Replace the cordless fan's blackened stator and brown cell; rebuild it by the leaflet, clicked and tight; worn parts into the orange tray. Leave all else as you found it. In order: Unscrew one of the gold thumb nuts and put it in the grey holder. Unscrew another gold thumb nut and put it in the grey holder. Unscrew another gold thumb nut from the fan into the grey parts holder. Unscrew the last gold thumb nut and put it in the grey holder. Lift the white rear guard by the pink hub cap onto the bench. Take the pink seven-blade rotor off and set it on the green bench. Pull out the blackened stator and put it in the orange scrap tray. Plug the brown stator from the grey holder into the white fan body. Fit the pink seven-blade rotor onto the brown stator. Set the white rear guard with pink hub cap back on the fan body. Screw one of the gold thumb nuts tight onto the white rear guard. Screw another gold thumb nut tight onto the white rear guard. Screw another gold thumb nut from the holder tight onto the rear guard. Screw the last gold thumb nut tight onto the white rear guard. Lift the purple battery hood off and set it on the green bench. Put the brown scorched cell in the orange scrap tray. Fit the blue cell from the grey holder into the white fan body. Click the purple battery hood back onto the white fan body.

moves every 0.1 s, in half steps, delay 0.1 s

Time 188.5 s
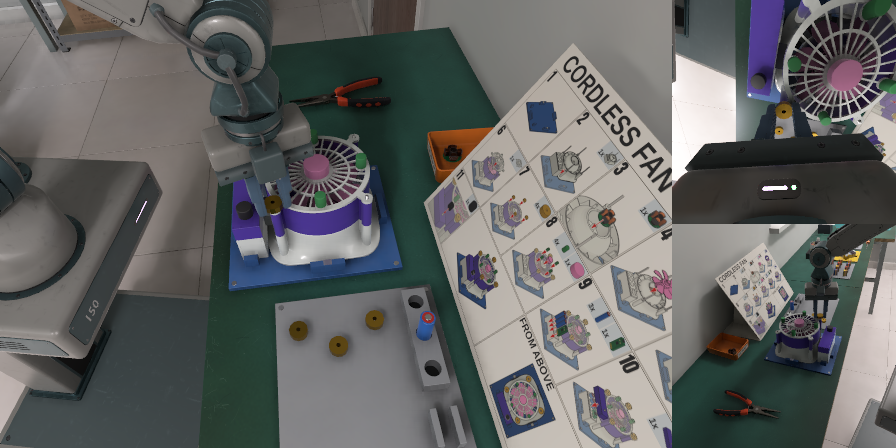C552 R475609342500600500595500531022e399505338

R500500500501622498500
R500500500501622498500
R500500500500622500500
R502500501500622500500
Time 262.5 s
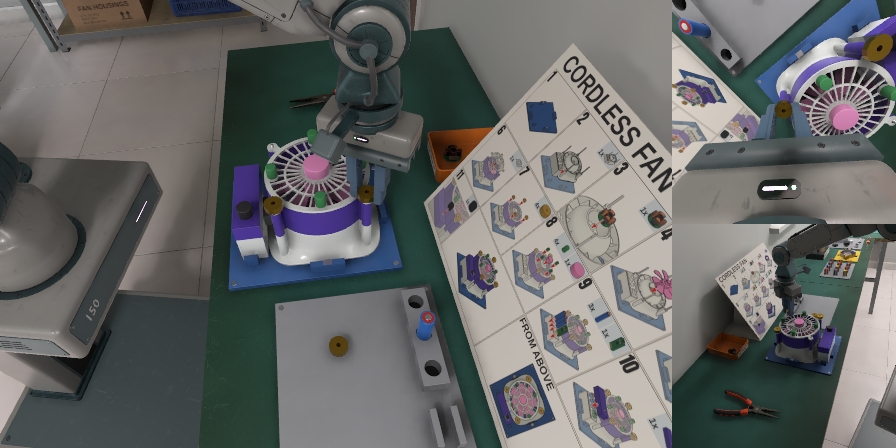C552 R506610347500600501414499551022e425516352

R497494490498610499500
R496494492498592499500
R496494494498554499500
R496494494498520499500
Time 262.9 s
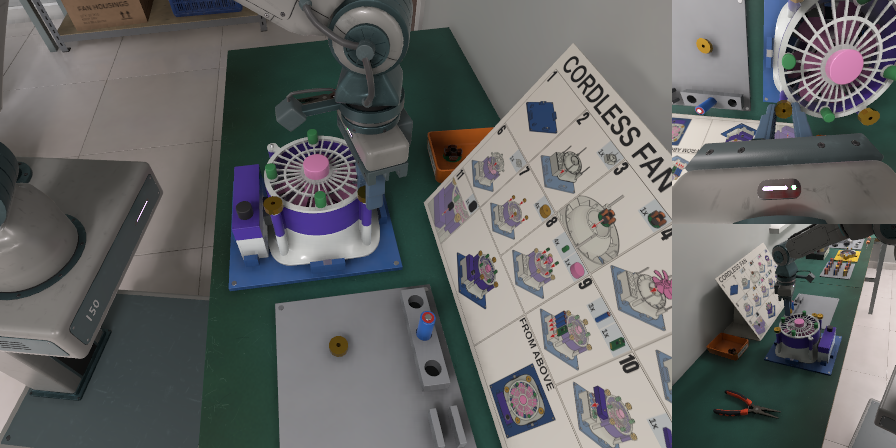C552 R507611346500600501476499597022e426517356

hold
R495494496
R495494496497492501510
R495494496497450501509
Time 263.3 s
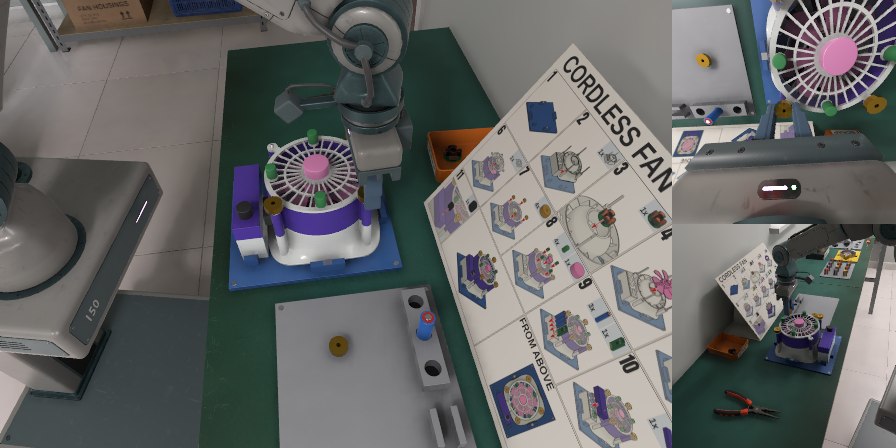C552 R507611346500600501485499599022e425517357

R494494498497404501500
R498500499499382502500
R500502500499378502500
R501502498500378500500
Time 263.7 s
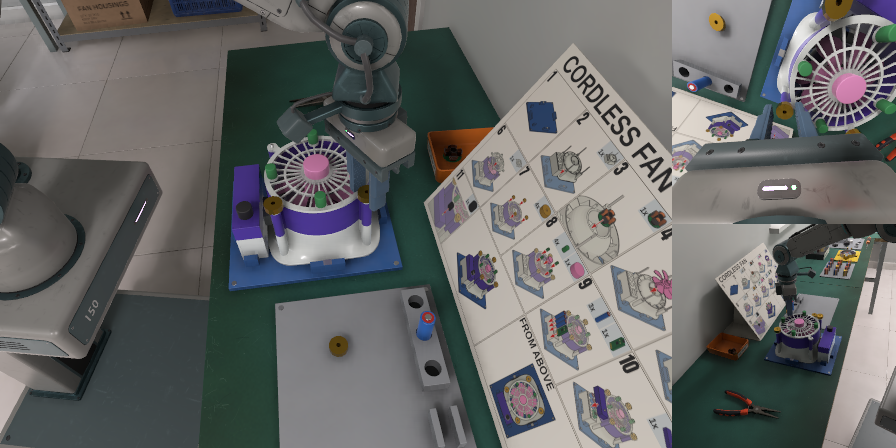C552 R506610346500600500434500575031e425516354

R501500498500378500500
R501500498499378502500
R500500500499378502500
R498502499499378502500
